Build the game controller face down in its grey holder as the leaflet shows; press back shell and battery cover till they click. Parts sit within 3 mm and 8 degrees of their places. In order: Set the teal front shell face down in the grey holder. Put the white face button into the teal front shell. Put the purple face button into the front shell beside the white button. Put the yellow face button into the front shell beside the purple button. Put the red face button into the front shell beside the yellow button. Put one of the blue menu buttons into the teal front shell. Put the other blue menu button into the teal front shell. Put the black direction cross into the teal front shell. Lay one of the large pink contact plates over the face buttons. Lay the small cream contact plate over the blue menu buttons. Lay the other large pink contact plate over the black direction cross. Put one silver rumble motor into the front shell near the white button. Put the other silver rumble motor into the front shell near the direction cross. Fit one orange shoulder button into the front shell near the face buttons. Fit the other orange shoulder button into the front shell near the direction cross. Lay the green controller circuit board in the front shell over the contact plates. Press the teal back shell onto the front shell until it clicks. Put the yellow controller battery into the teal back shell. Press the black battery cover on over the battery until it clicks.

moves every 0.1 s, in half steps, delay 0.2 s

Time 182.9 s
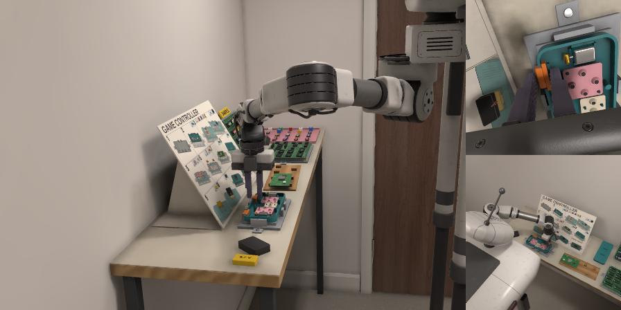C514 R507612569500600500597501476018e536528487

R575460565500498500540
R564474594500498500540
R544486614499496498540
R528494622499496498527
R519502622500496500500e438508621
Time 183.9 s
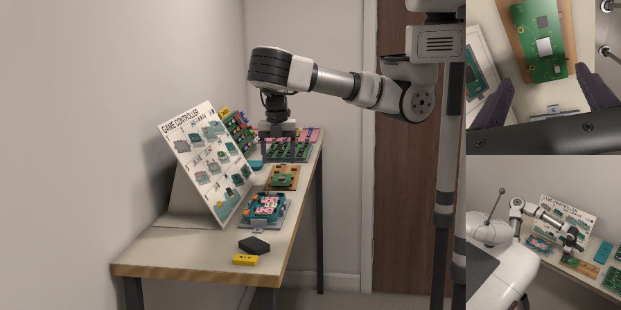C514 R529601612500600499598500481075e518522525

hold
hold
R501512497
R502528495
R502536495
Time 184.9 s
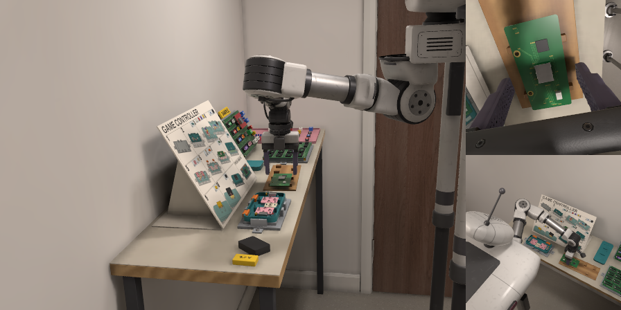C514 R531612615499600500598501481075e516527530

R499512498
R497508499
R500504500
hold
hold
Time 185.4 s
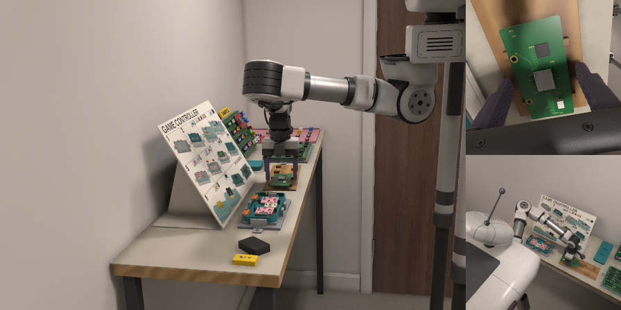C514 R530616615499600501598501481075e515529530

R500500500500500500482
hold
hold
hold
hold
hold
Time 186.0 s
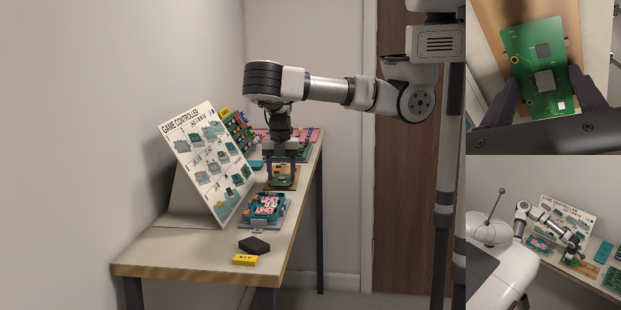C514 R531616615499600501598501481060e515529530

R499480498
R497462491
R491454463500502500500
R485456431
R478464406500502500500
R473476393
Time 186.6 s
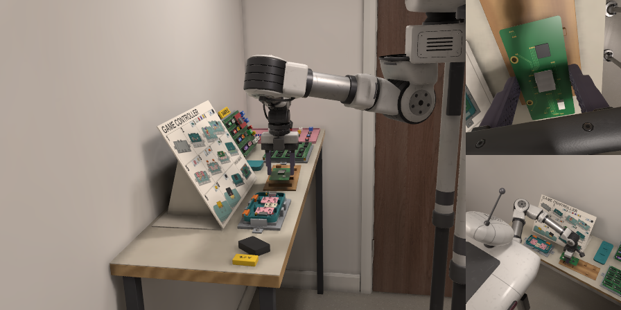C514 R530610612499600501598501481059e517525526

R473488386499502498500
R473494386497502499500
R473498386498502501500
R471504387498502501500
R473510391500502500500
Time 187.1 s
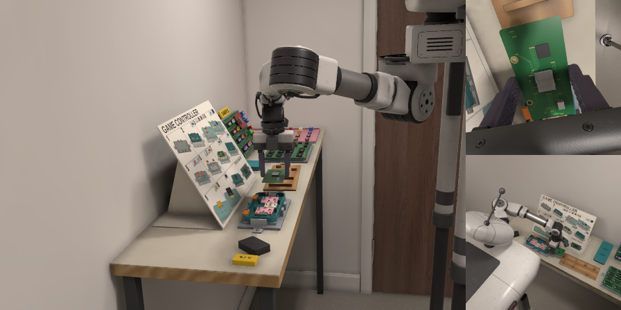C514 R523604584500600501598500479059e531521497

R475516397500502500500
R479522416
R484524442498502501500
R492518471
hold
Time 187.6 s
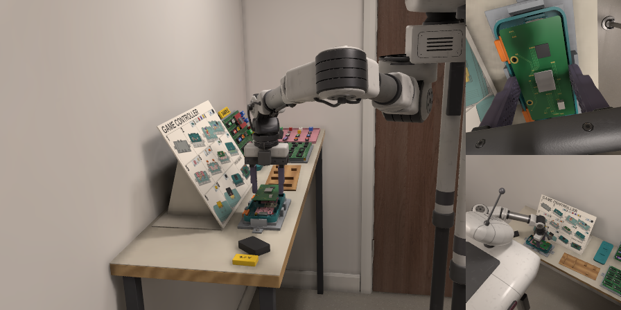C514 R516607556499600501597501477059e549522476

R500502500
hold
hold
R500504500
R500510500
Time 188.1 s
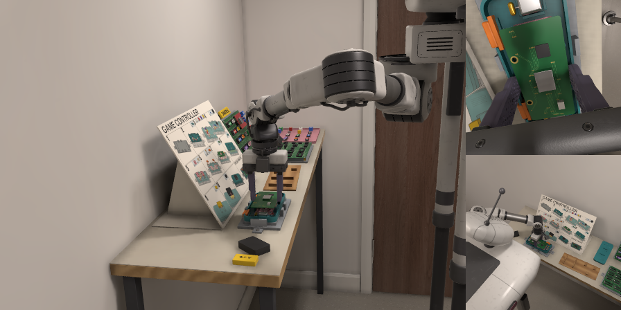C514 R515610552499600500597501477059e551523474

R500510500
R500508500
R500506500
R500504500
R500502500
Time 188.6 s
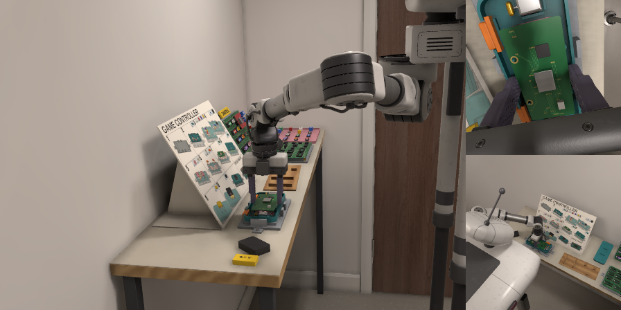C514 R515612552499600500597501477059e551524474

hold
hold
R500502500500500500507
hold
hold
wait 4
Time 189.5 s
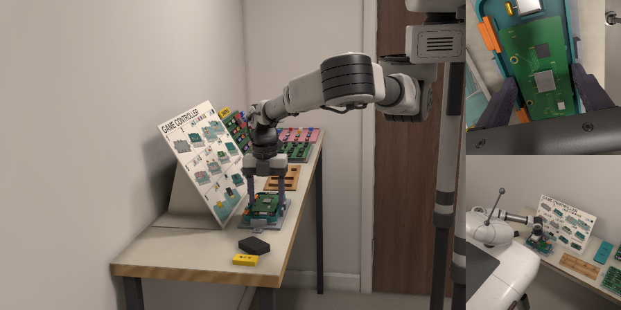C514 R515612552499600500597501477066e551525474

hold
R500480500
R500458506500502500525
R500448532500514500500
R499450564500526500500
R498456592500538500500
R498464609500544500500
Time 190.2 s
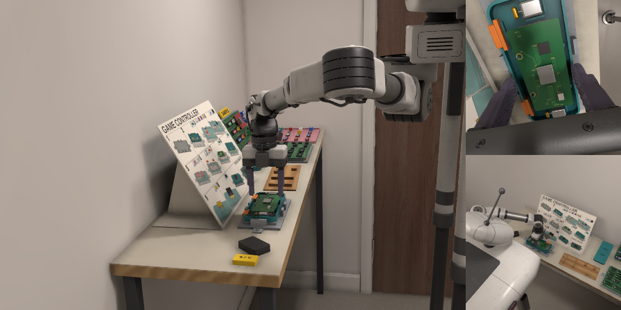C514 R515605555499600500596501473066e550521476

R497472620500548500500
R496478622500550500500
R496482622500550500500
R495486620500550500500
R493490621502550499500
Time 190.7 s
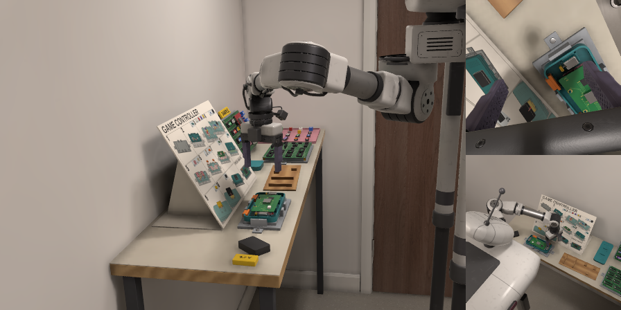C514 R514596584499600500578501437091e531519497

R491492622502548499500
R490494622500548500500
R490496622501550502500
R490498622501550502500
R488502623500548500500
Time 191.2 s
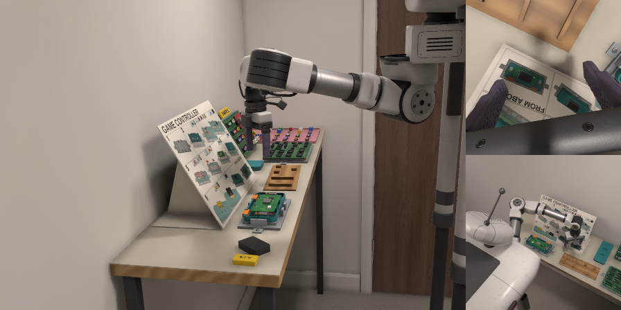C514 R513593616500600500542500409091e517523527

R483506622502548499500
R476512620503546501500
R469520612501542502500
R466528603501538502500
R464532574503528501500
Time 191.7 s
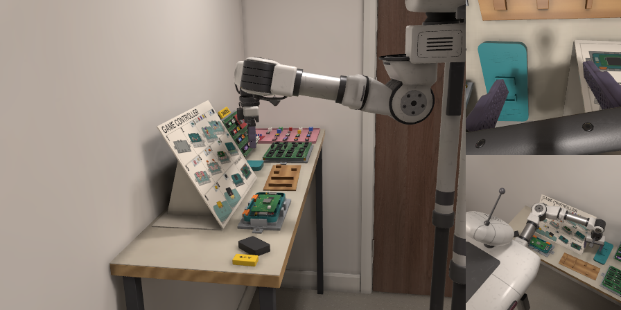C514 R509594649500600500498500400091e515529559

R465532544503516501500
R475520519
hold
hold
hold
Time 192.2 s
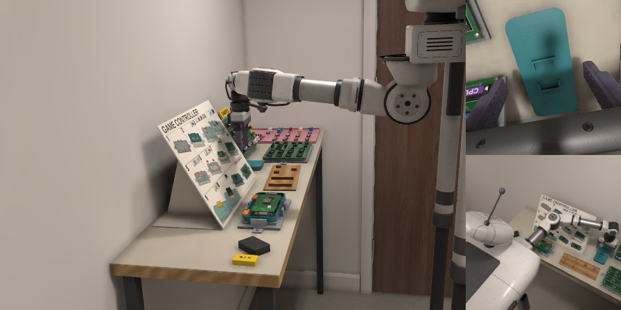C514 R501601666500600500476500403091e519537578

hold
R486518503
R475536507
R475548507
R480550505
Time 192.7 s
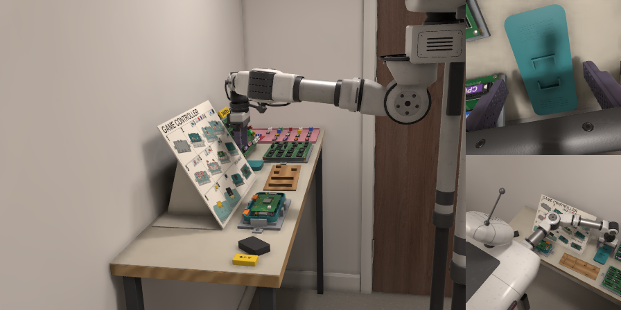C514 R500603666499600501476501403091e519538578

R488544502
R494534502
R498526501
R500520500
R502516499
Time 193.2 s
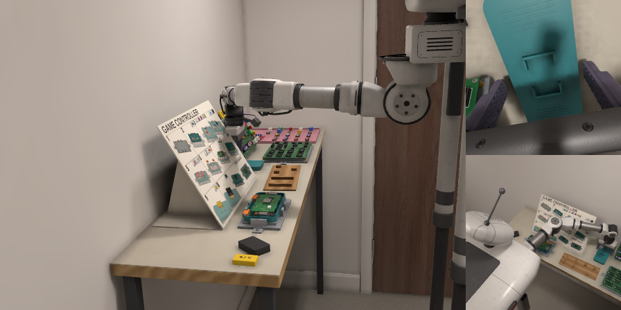C514 R496614668500600500477500403091e520544581

R502512499
R500506500
hold
hold
R500500500500500500485
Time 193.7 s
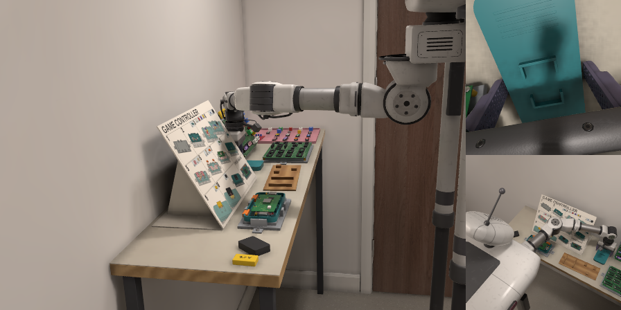C514 R496618667499600501477500403091e520546581

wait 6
R500500500500500500490
hold
hold
R500474500
R502444499
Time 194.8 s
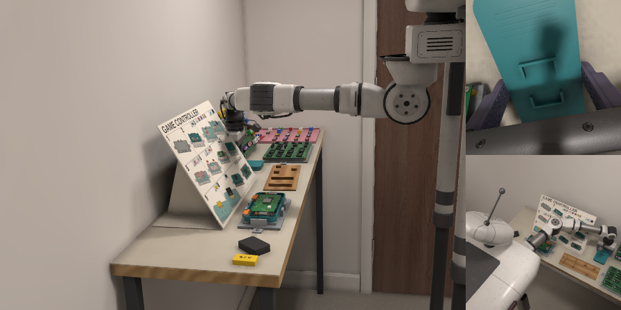C514 R496618668499600501477500403083e520546581

R508414497
R520404491
R558430473498494501500
R598468453497490499500
R614488439499488498500
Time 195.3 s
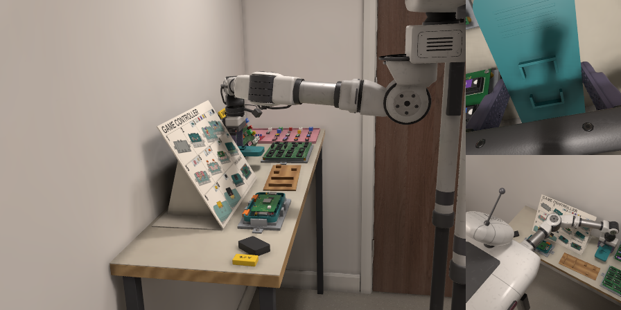C514 R498602667499600501476501403083e519538579

R617492434499486498500
R615496428499482498500
R610496421499478498500
R601496412499474498500
R589498401499468498500
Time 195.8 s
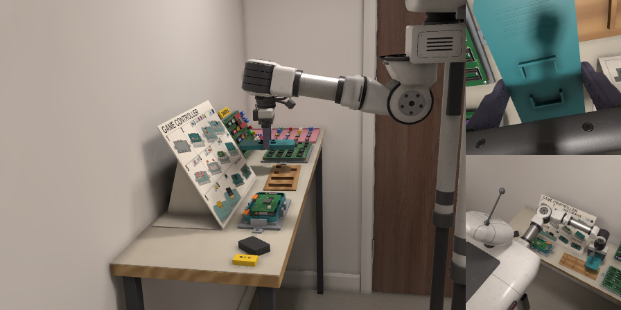C514 R526597652499600501488500401083e516530562

R566500386499460498500
R540500376499454498500
R500502373499448498500
R467504376499444498500
R442506382499444498500
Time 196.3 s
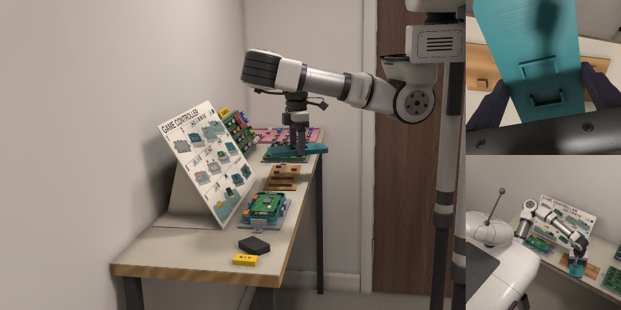C514 R546596624499600501520501402083e516523540

R430506389500446500500
R422508392498448501500
R420508392498448501500
R424510391498448501500
R432514388500448500500
